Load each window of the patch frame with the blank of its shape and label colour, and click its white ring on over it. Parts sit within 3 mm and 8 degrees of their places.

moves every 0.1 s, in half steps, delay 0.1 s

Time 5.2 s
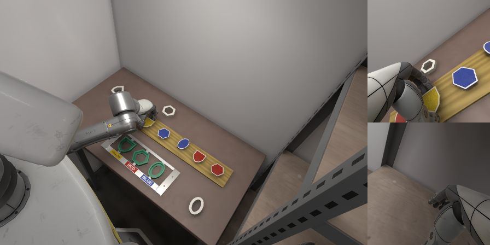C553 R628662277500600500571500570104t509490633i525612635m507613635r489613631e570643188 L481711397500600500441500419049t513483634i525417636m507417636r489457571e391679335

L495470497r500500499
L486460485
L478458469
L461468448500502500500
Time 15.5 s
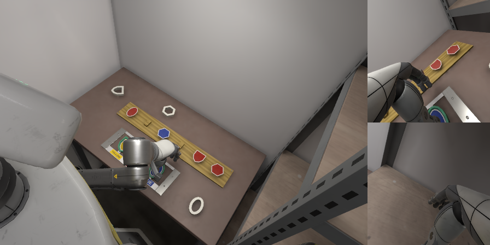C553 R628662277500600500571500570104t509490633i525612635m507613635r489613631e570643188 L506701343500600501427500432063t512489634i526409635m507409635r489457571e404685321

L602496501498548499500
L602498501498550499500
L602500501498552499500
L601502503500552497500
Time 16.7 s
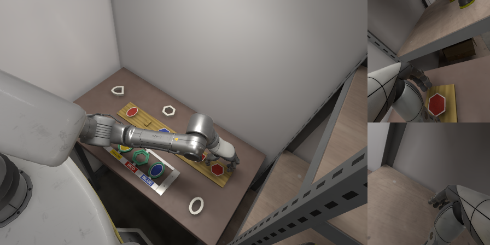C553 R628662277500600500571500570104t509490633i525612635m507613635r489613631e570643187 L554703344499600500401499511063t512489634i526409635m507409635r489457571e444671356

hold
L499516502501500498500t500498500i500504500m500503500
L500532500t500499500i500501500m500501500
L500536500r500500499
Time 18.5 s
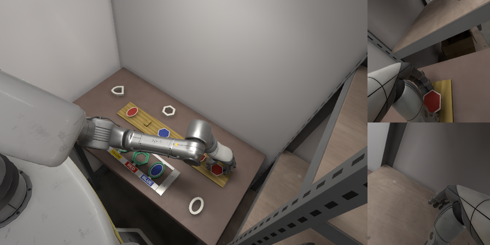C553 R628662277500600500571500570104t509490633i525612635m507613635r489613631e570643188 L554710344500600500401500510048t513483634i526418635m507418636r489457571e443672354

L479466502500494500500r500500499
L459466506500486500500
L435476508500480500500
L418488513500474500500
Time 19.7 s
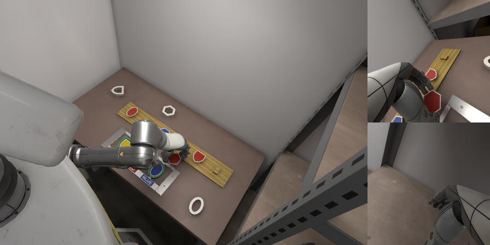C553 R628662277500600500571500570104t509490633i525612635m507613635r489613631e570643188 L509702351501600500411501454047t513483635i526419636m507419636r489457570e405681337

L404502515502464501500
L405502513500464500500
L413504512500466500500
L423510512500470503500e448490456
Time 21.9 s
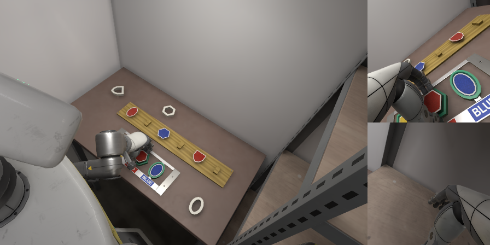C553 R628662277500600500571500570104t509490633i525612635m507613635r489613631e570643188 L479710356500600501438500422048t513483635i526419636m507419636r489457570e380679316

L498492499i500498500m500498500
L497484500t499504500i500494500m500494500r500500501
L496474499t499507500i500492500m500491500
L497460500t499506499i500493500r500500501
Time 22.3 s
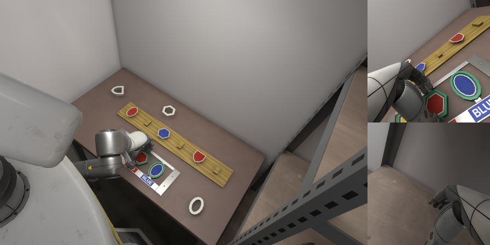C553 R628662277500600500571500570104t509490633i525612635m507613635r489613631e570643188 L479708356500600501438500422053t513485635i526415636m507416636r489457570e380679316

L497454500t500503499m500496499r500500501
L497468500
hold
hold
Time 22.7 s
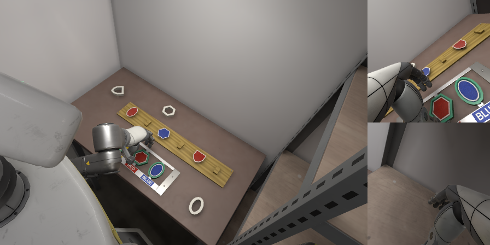C553 R628662277500600500571500570104t509490633i525612635m507613635r489613631e570643188 L479701356500600501438501422065t512491634i526409636m507409635r489457571e382680317

hold
L498500503
L497502515500502503500
L496504541504502505500e512502518
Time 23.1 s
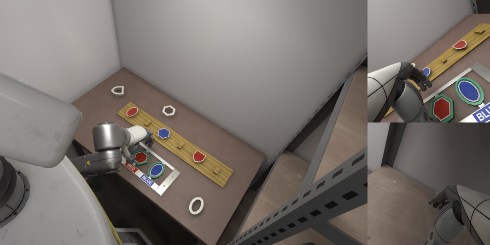C553 R628662277500600500571500570104t509490633i525612635m507613635r489613631e570643188 L479701357500600501438500422066t512490634i526409636m507408635r489457571e382680317

L494506571507500507500e521506519
L488506597507498510500e530506524
L481504621506498512500e537508531
L471502638506498512500e542506534
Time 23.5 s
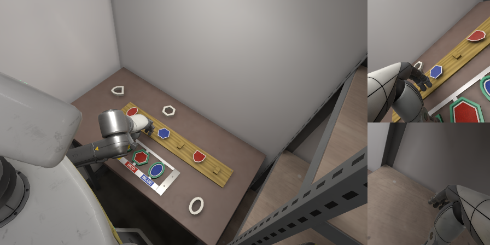C553 R628662277500600500571500570104t509490633i525612635m507613635r489613631e570643188 L477702374493600505438499422066t512490634i526409636m507408635r489457571e386680322

L459500652506498512500e546506540
L448496654503498510500e550504540
L438492650501496506500e552502541
L431492640499496502500e551500539
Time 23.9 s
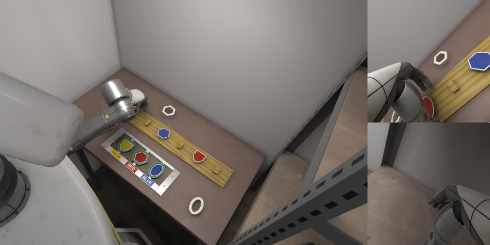C553 R628662277500600500571500570104t509490633i525612635m507613635r489613631e570643188 L469702403485599506438496421066t512490634i526409636m507408635r489457571e396682331

L426494626498498496500e549498537
L427496607497498490500e547496533
L432500586496498488500e542496530
L439504569496500488500e538494527
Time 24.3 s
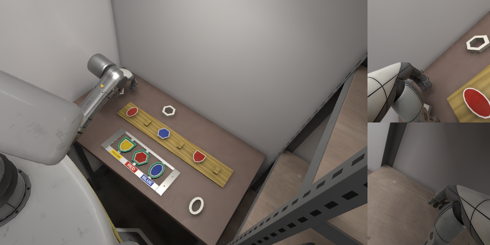C553 R628662277500600500571500570104t509490633i525612635m507613635r489613631e570643188 L453701432490599501440495420066t512490634i526409636m507408635r489457571e406681339

L449506552499500487500e534496521
L462506537501500488500e527496514
L474504523500500493500e519498511
L485500511501500496500e511498505
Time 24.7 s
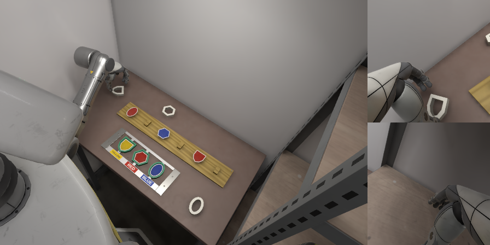C553 R628662277500600500571500570104t509490633i525612635m507613635r489613631e570643188 L444703442498600500439499421066t512490634i526409636m507408635r489457571e413680344

hold
hold
hold
L498500499
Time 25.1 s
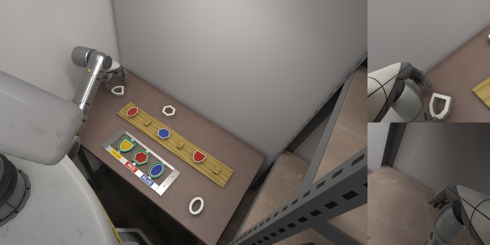C553 R628662277500600500571500570104t509490633i525612635m507613635r489613631e570643188 L443703443500600500439500421066t512490634i526409636m507408635r489457571e414680344

hold
L498500499
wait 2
L498518499
L498538499
L498540499
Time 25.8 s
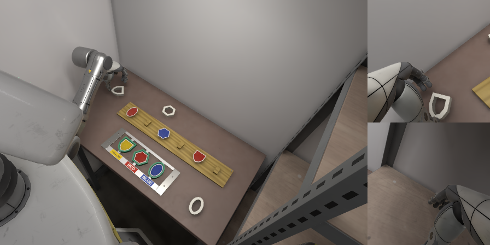C553 R628662277500600500571500570104t509490633i525612635m507613635r489613631e570643188 L443704443500600500439500421066t512490634i526409636m507408635r489457571e414680344

L498532499
L498518499
hold
hold
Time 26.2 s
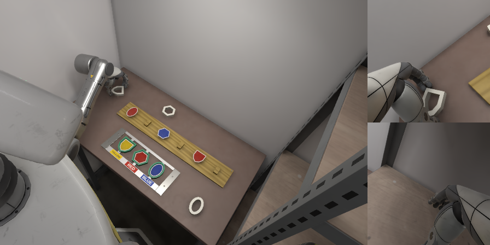C553 R628662277500600500571500570104t509490633i525612635m507613635r489613631e570643188 L443712443500600500439500421066t512490634i526409636m507408635r489457571e414681342

hold
hold
hold
L497498500
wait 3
L498500499t501495500i500503500m500503500
Lt501492500i500507500m500507500
Lt502489500i500510500m500510500
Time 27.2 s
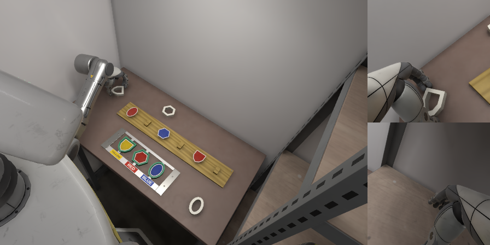C553 R628662277500600500571500570104t509490633i525612635m507613635r489613631e570643188 L443712443500600500439500421065t512490634i526409636m507408635r489457571e414681342

L498496499t502489500i500511500m500511500
L498484499t500497500i499501500m500501500
L500470497500498500500t501489499i499502499m500502499r500500498
L501456488500494500500t501481497i498505499m500505498r500500497
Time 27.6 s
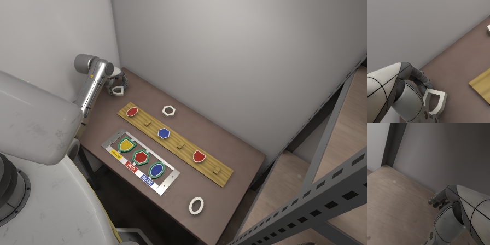C553 R628662277500600500571500570104t509490633i525612635m507613635r489613631e570643188 L443711443500600500439500421054t513486634i527416636m507415636r489457571e414681342

L505452472500490500500t501480497i499508499m500508498r500500497e486504488
L512462445500484500500t501480497i499511499m500510498r500500497e471510465
L517476421500480500500t501481498i499512499m500511498r500500497e460512445
L520486406500476500500t501481497r500500497e454512433
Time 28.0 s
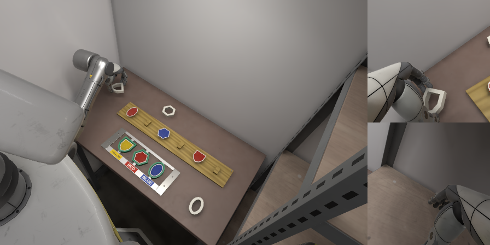C553 R628662277500600500571500570104t509490633i525612635m507613635r489613631e570643188 L444702437500600500445500416052t513483634i526414636m507414635r489457568e411682338

L523494401498474499500t501481497r500499497e452508432
L524500400498472499500t501480497m500509498r500499497e456504437
L523502401498472499500t501480497r500499497e457502443
L523504401498474499500t501480497r500499497e460498450
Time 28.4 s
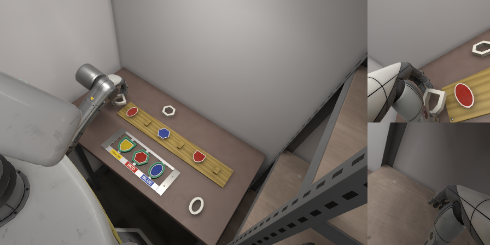C553 R628662277500600500571500570104t509490633i525612635m507613635r489613631e570643188 L450700416500600501463501407052t513484634i527415636m507415635r489456564e401684323

L523504401498474499500t501480497e463496459
L522506400497472500500t501480497r500499499e465494466
L523508401497472500500t501480497r500499499e471492475
L524510404498472499500t501480497e474492484
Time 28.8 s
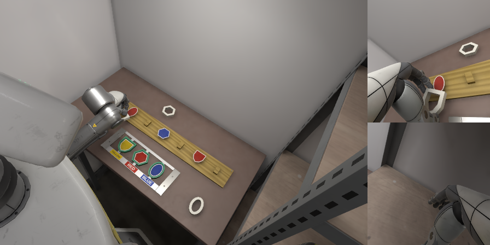C553 R628662277500600500571500570104t509490633i525612635m507613635r489613631e570643188 L454700398500600501480501402052t513484634i527415636m507415635r489455561e392683313

L521512412498472499500t501480497e488498482
L516512426498476499500t501480497e499502487
L512510438497480500500t501480497e510502485
L510508455497484500500t501480497e518504481
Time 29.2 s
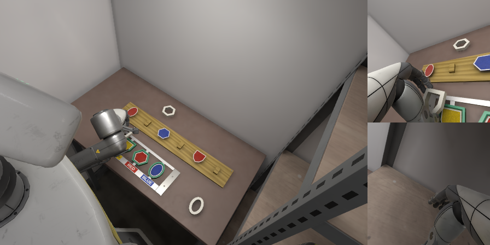C553 R628662277500600500571500570104t509490633i525612635m507613635r489613631e570643188 L459702378500600501501501400052t513484634i527415636m507415635r489454560e389682308

L506506470497488500500t501480497
L500504486t501480497
L498500496t501480497
Lt501480497
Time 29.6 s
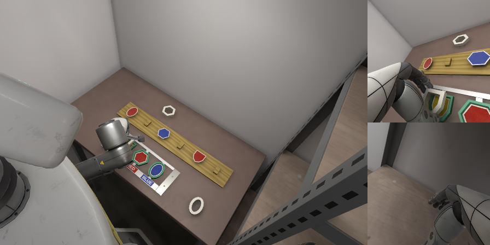C553 R628662277500600500571500570104t509490633i525612635m507613635r489613631e570643188 L462704369500600500512500401052t513484634i527415636m507415635r489454560e392683304

Lt501480497
Lt501480497
Lt501480497
L497508500t501480497
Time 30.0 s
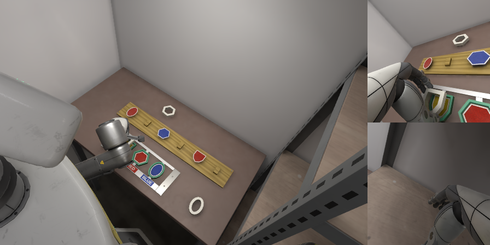C553 R628662277500600500571500570104t509490633i525612635m507613635r489613631e570643188 L462704369500600500512500401052t513484634i527415636m507415635r489454560e392683304

L499522502t501480497e490498507
L499526502t501480497e482496519
L497524500t501480497e482496522
L497520500t501480497e487496515
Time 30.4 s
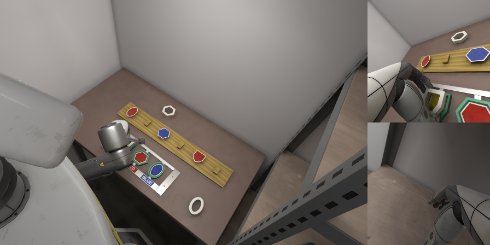C553 R628662277500600500571500570104t509490633i525612635m507613635r489613631e570643188 L462707369500600500512500401052t513484634i527415636m507415635r489454560e390682306

L498520499t501480497e491498506
L498516499t501480497
Lt501480496
Lt501480496
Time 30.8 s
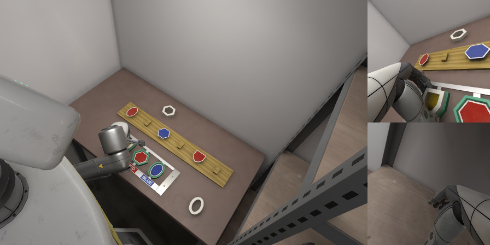C553 R628662277500600500571500570104t509490633i525612635m507613635r489613631e570643188 L462710369500600500512500401052t513483634i527415636m507415635r489454560e387681308

Lt501480497
Lt501480497
L496508499t500490499i499505499m500504499
L497504500t500499500i500499500m500500501
L497500500t500501500m500499500
L498500499500498500500i500499500
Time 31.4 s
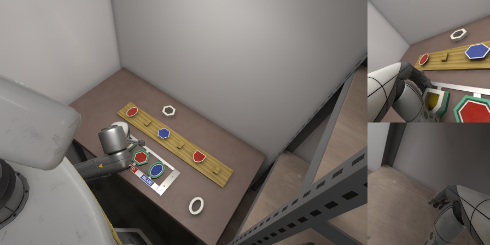C553 R628662277500600500571500570104t509490633i525612635m507613635r489613631e570643188 L462711369500600500512500401053t513484634i527415635m507415635r489454560e387682308

L497498498t500500499i500499500m500499500
L497496498t500501500i500499500m500499500
L497488500t499504500i500495500m500495500r500500501
L497476500i499493500m500494500r500502505
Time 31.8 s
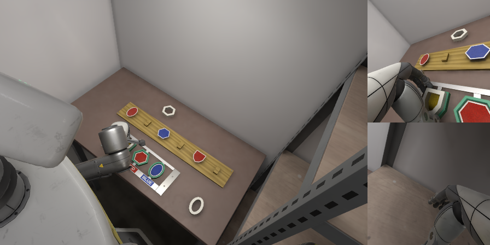C553 R628662277500600500571500570104t509490633i525612635m507613635r489613631e570643188 L462710369500600500513500401057t513486633i527413636m507413635r489454560e388682307

L504466505500504500500i499495500m500496500r500501506
L513460516500510500500i499499500m500499500r500501506
L529466535500516500500r500501506e524504556
L546478552500522500500e530502575
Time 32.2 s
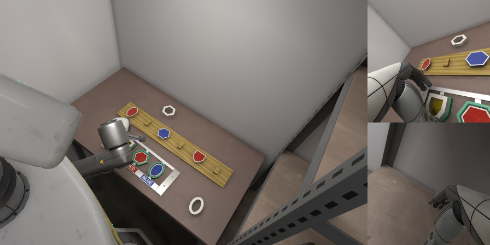C553 R628662277500600500571500570104t509490633i525612635m507613635r489613631e570643188 L463704371500600500509500400066t512490633i526407636m507408635r489455566e390682310

L557488565500530500500i500501500r500501503e530500582
L559494569498534499500e527494583
L561496570498536499500r500500501e523490585
L562498571501536498500e523484585
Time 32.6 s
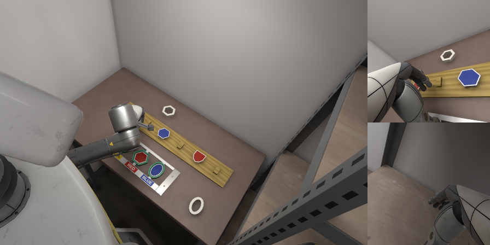C553 R628662277500600500571500570104t509490633i525612635m507613635r489613631e570643188 L475701384499600499489499401065t512490633i526408636m507408635r489457571e397682328

L562500571501536498500e523482582
L562502571501536498500e522478579
L561504570501536496500e523474575
L558506568500536497500e521470571
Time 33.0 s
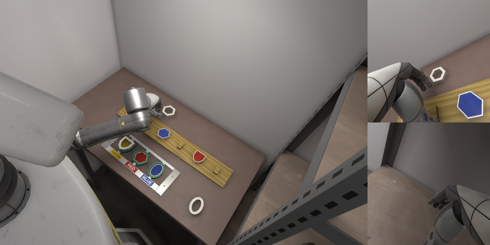C553 R628662277500600500571500570104t509490633i525612635m507613635r489613631e570643188 L489701399499600500462499407065t512490633i526409636m507408635r489456571e402678346

L551506560500534497500
L543506550502530497500
L531506536502524497500
L520504524501518498500
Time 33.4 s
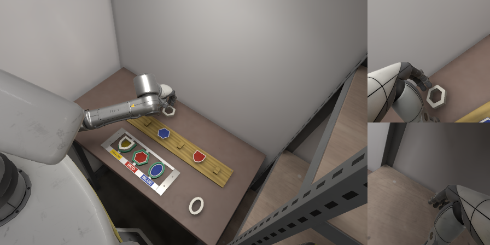C553 R628662277500600500571500570104t509490633i525612635m507613635r489613631e570643187 L500702411499600499443499418065t512490633i526409636m507408635r489456571e407672359

L511502515500512497500
hold
hold
hold
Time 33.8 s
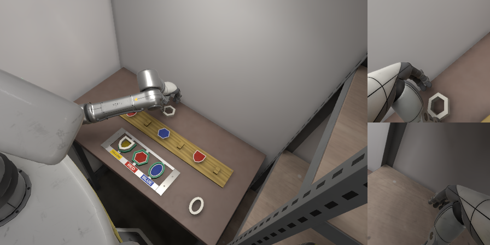C553 R628662277500600500571500570104t509490633i525612635m507613635r489613631e570643187 L505703416500600500433500426065t512490633i526409636m507408635r489456571e408670364

L497520498t500498501i500501500m500502500
L498538499
L498540499m500501500
L498532499
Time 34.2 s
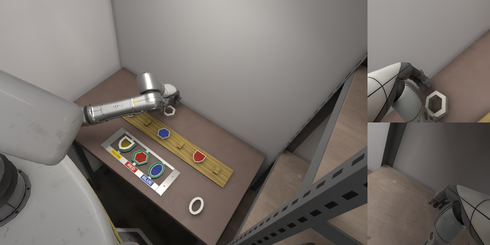C553 R628662277500600500571500570104t509490633i525612635m507613635r489613631e570643187 L505707416500600500433500426063t512489634i526409636m507409635r489456571e408671362

L496520499
hold
hold
hold
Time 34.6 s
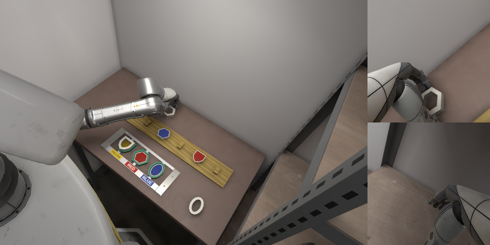C553 R628662277500600500571500570104t509490633i525612635m507613635r489613631e570643187 L505712416500600500433500426062t512488634i526409636m507410635r489456571e407672360

L498500499t500498500i500503500m500503500
Lt501495500i500507500m500507500
Lt501492500i500509500m500510500
L497496500t502490500i500510500m500511500
L497484500t500498500i500501500m500501500
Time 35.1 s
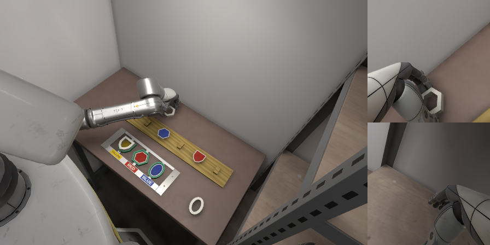C553 R628662277500600500571500570104t509490633i525612635m507613635r489613631e570643187 L505712416500600500433500426053t513485634i526415636m507416635r489456571e408672360

L497468498t501490498i499502499m500502498r500500498
L494456488t501482497i499505499m500505498r500500497
L487452474t501481497i499508499m500508498r500500497
L475462448500498500500t501481497i499511499m500511498r500500497
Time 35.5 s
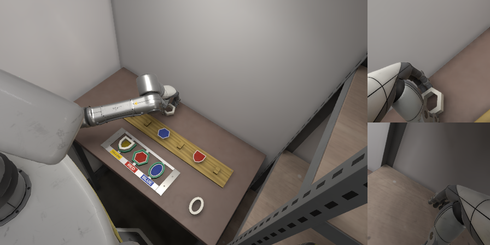C553 R628662277500600500571500570104t509490633i525612635m507613635r489613631e570643187 L504706415500600500433500426051t513483634i525416635m507416635r489456570e407671361

L465474424t501481497r500500497e468514470
L460486411499498502500t501481497r500500497e461518458
L458494407499498502500t501481497r500499497e463518449
L459500405499496502500t501481497r500499497e464518440
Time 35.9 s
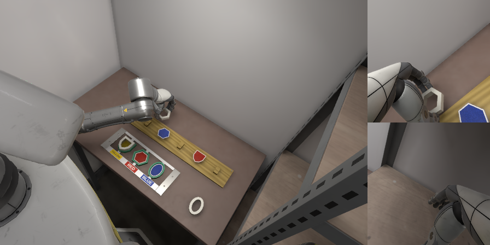C553 R628662277500600500571500570104t509490633i525612635m507613635r489613631e570643187 L499701403501600500434501425050t513483634i525416636m507416635r489456566e400674355

L458502404t501481497r500499497e463518437
L459504405500498500500t501481497r500499497e463516435
L458508407500498500500t501481497e462514432
L459510410499496502500t501481497r500499498e462508432
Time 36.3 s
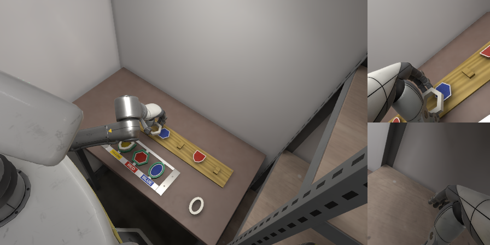C553 R628662277500600500571500570104t509490633i525612635m507613635r489613631e570643188 L489700380500600501436501423050t513483634i525417636m507417635r489455562e391678341

L462510415t501481497r500499499e467504435
L468510428497498500500t501481497e472502443
L473510442t501481497e475502453
L480508459t501481497e483500466
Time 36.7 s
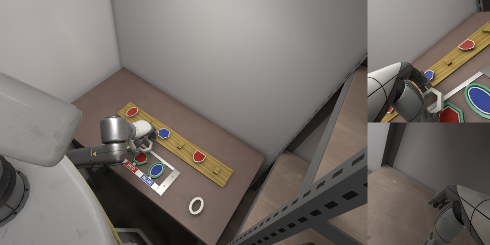C553 R628662277500600500571500570104t509490633i525612635m507613635r489613631e570643188 L482702362500600501438501422050t513483634i525417636m507417635r489454560e383679326

L487504474500498500500t501481497e491500479
L492502487t501481497e497500490
Lt501481497e501500498
Lt501481497
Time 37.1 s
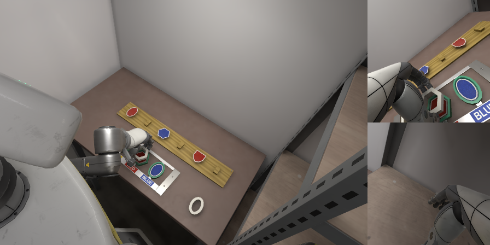C553 R628662277500600500571500570104t509490633i525612635m507613635r489613631e570643188 L479704356500600501439501421050t513483634i525417636m507417635r489454560e380679321

Lt501481497
Lt501481497
Lt501481497
L497506500t501481497
L497520500t501481497
L497528500t501481497
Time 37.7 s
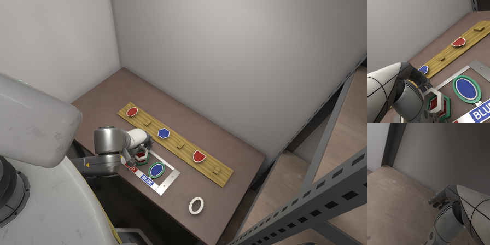C553 R628662277500600500571500570104t509490633i525612635m507613635r489613631e570643188 L479704356500600500439500421050t513483634i525417636m507417635r489454560e380678321

L497524500500502500500t501481497
L497520500t501481497
L496520499t501481497
L496514499t501481497
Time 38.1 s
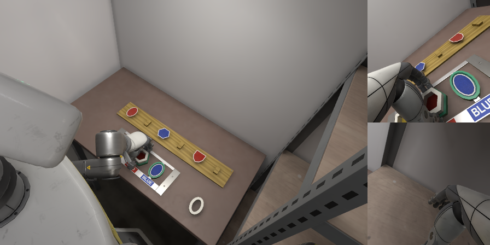C553 R628662277500600500571500570104t509490633i525612635m507613635r489613631e570643188 L479710356500600500438500422050t513483634i525417636m507417635r489454560e379678320

Lt501481497m499510498
Lt500481497
L497512500t500481497
Lt500481497i500510499
Lt500480497
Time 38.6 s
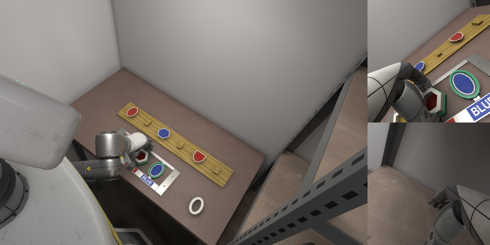C553 R628662277500600500571500570104t509490633i525612635m507613635r489613631e570643188 L479711356500600501438501422050t513483634i525417635m506417635r489454560e378678319

L497508498t500490499i500505499m500505499
L497504498t500499500i499500500m500501500
L496502499t500501500i499499500m500499500
L496500499
L497498498t500501500i500499500m500499500
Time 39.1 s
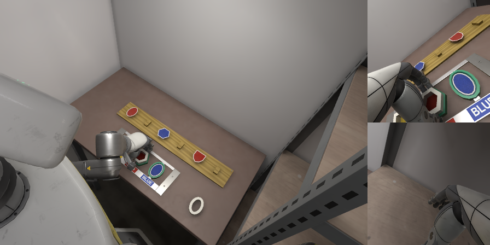C553 R628662277500600500571500570104t509490633i525612635m507613635r489613631e570644188 L479710356500600500438500422053t513485634i525416635m507416635r489454560e378678319

Li500499500m500499500
L497488500t499504500i500496500m500497500
L496472499t500503500m500497500
L497470498t500501500i500497500r500501502
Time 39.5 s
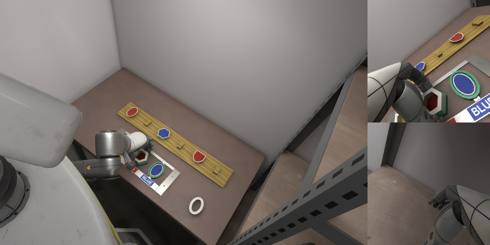C553 R628662277500600500571500570104t509490633i525612635m507613635r489613631e570643188 L479709356500600500438500422058t512487634i525413636m507413635r489454560e378678319

L498484499i500499500r500501505
Lr500501506
Lr500501506
Lr500501505
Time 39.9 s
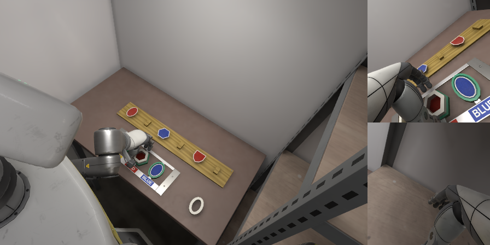C553 R628662277500600500571500570104t509490633i525612635m507613635r489613631e570643188 L479706355500600500438500422060t512488634i525411636m507412635r489455565e379678320

Lt501496500i500503500m500503500r500501505
Lt501493500i500507500m500507500
Lt502490500i500510500m500510500
Lt502489500i500511500m500510500
